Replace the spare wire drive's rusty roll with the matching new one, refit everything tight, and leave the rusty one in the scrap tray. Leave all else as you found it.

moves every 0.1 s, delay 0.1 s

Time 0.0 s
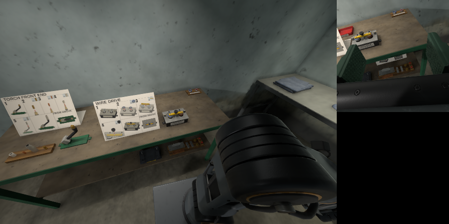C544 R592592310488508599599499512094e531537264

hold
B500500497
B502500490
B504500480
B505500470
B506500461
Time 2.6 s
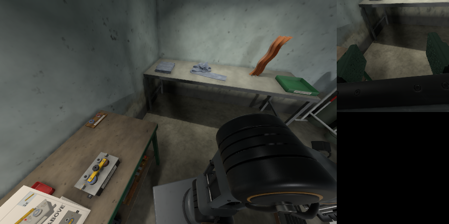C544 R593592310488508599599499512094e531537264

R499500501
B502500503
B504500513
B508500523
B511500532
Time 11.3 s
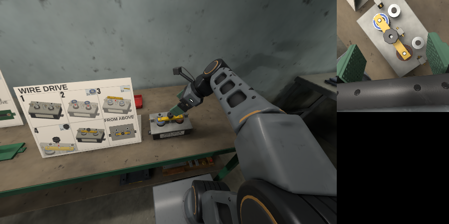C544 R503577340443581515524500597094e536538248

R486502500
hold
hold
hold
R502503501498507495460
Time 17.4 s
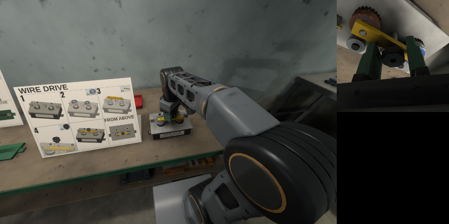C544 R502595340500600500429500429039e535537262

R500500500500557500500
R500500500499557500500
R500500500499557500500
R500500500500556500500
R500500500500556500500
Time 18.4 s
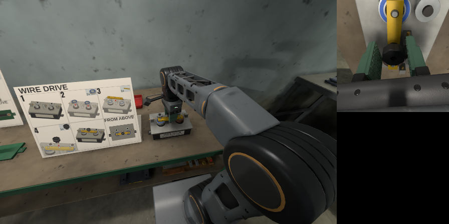C544 R502595340500600500480500598039e535537262

R500500500500556500500
R500500500499553500461
R500499500499533500500
R500500500500512500500
R500500500
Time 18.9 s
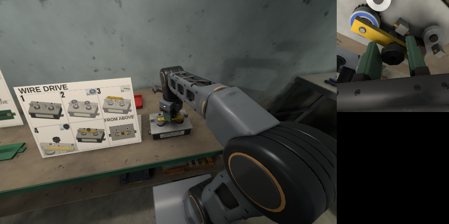C544 R502595340500600499558501581039e535537262

hold
hold
hold
hold
R500500500500496500500
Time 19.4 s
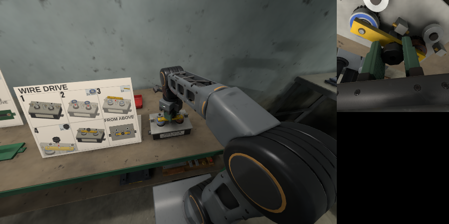C544 R502595340500600500558500581029e535537262

R500500500500476500500
R500500500500455500500
R500500500501445500500
R500500500501443500500
R500500500501444500500
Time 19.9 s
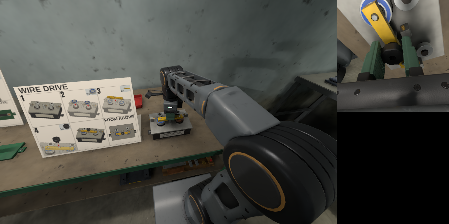C544 R502595340500600499485501599029e535537262

R500500499501443500500
R500500499501443501500
R500500499501443501500
R500500499501443501500
R500500498501443501500
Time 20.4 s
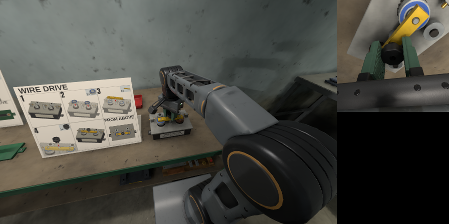C544 R502595340501600499406501534029e535537263

R500500498501443501500
R501500498501443501500
R501500498501443501500
R501500498500443501500
R501500498500443501500
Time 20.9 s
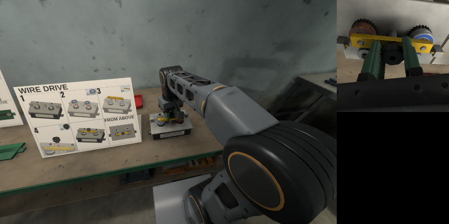C544 R501594340501600500425500434029e535537263

R502500498500443501500
R502500499500443501500
R502500499500443501500
R502500499500443501500
R502500499500443501500
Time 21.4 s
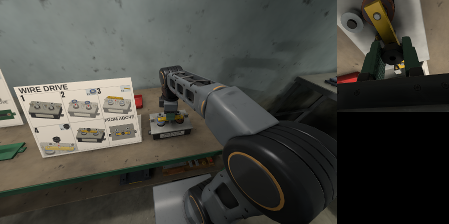C544 R501594340500600500523500403029e535537263

R502500499501443501500
R502500500501447501500
R502500500501467501500
R502500500500488501500
hold
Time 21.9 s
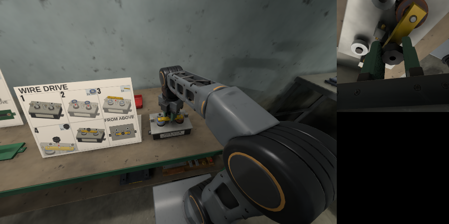C544 R501594340500600499582499442029e535537263

hold
R502500500500501501510
hold
hold
hold
hold
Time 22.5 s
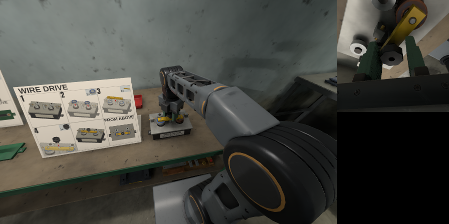C544 R502594340500600499582500442039e535537262

hold
R500500500500504500500
R500500501500524500500
R500500501500545500500
R500499501500555500500
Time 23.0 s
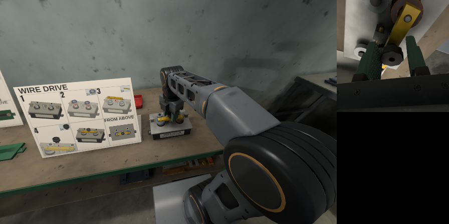C544 R502594340500600500556500417039e535537262

R499499500499556500500
R499500500499557500500
R500500500499558500500
R500500500499557500500
R500500500499557500500
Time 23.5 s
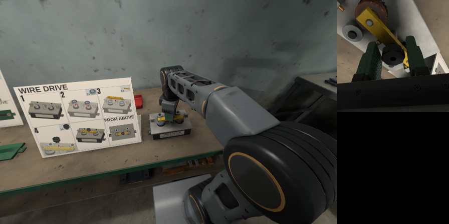C544 R502594340500600500455500411039e535537262

R500500500499556500500
R500500500500557500500
R500500501500557499500
R500500500499557500500
R500500500499557500500
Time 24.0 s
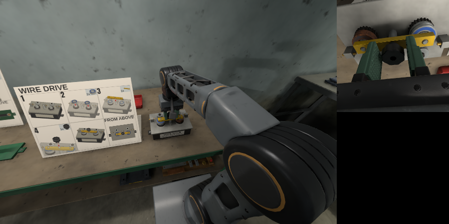C544 R502594340500600500400500497039e535537263

R501499500499557500500
R500500500500557500500
R500500500500557500500
R500500500500557500500
R500500500499557500500
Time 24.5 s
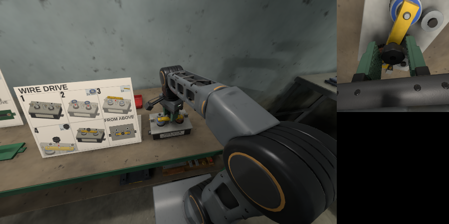C544 R502594340500600500449500586039e535537263

R500500500499557500500
R500500500500556500500
R500500500500556500500
R500499500500554500461
R500499500500534500500
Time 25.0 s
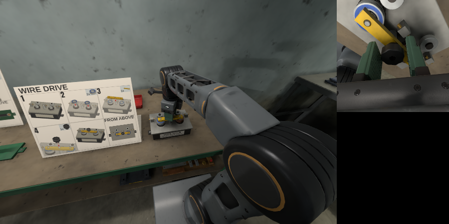C544 R502594340500600500549500587039e535537263

R500500500500512500500
hold
hold
hold
R501500501500496500500
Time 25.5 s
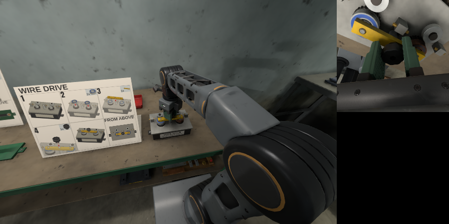C544 R502594340500600500559500581029e535537263

R501500501500476500500
R501500500500455500500
R501500500501444500500
R501500501501443500500
R501500501501442500500
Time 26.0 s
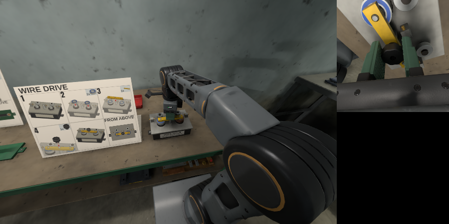C544 R502594340500600499486501599029e535537263

R501500501501442500500
R501500501501443501500
R501500501501442501500
R501500501501442501500
R501500501501442501500
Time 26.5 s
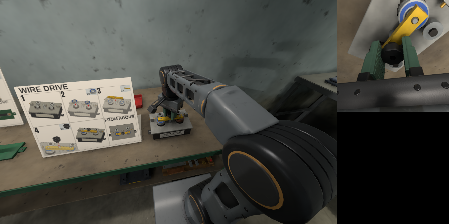C544 R502594340501600499406501535029e535537263

R501500501501442501500
R501500501501442501500
R501500501501443501500
R501500501501443501500
R501500501501442501500
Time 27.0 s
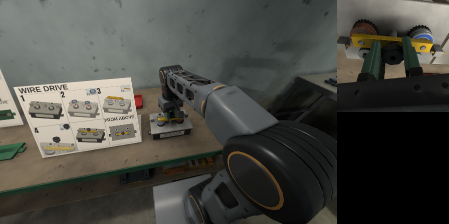C544 R502594340501600500425501434029e535537263

R501500500501442501500
R501500500500442501500
R501500500500443501500
R501500501500442501500
R501500501500442501500
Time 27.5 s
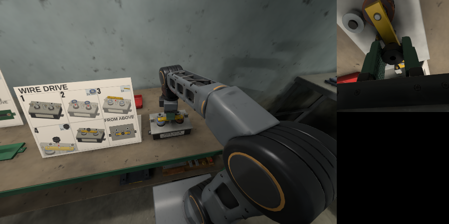C544 R502594340501600500521500402029e535537263

R501500501500442501500
R501500500500446501500
R501500500500466501500
hold
hold
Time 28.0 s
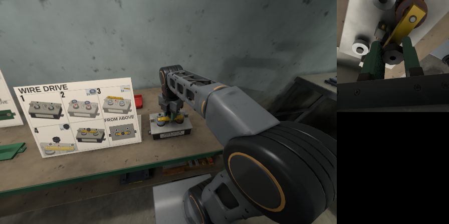C544 R502594340501600500581499441029e535537263

R501500501500499501500
hold
hold
R501500501500500501510
hold
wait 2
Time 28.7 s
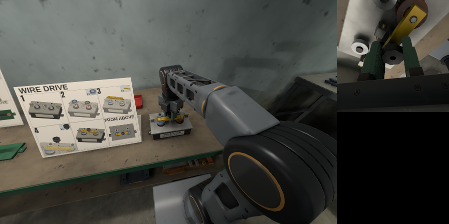C544 R502594340501600500581500442032e535537263

R500500500
hold
R500500500500504500500
R500500500500524500500
R500500500499545500500
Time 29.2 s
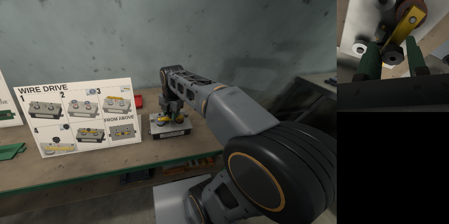C544 R502594340500600500571500430039e535537262

R500500500499554500500
R500500500500557500500
R500500500500557500500
R500500500499557500500
R500500500499557500500
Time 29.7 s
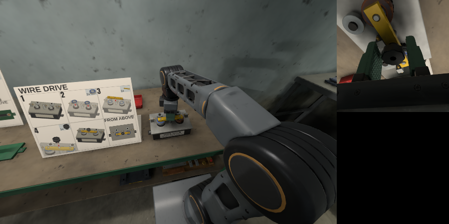C544 R502594340500600500475500403039e535537262

R500500500499557500500
R500500500500557500500
R500500500500556500500
R500499500499557500500
R500500500499556500500
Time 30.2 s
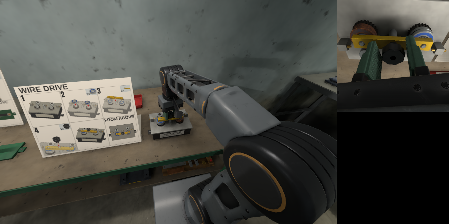C544 R502594340500600500403500476039e535537263

R500500500499557500500
R500500500500557500500
R500500500500557500500
R500500500500557500500
R500500500499557500500
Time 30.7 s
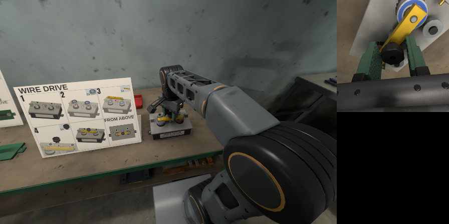C544 R502594340500600500432500573039e535537262

R500500500499557500500
R500500500500557500500
R500500500500557500500
R500500500500557500500
R501500500500553500461
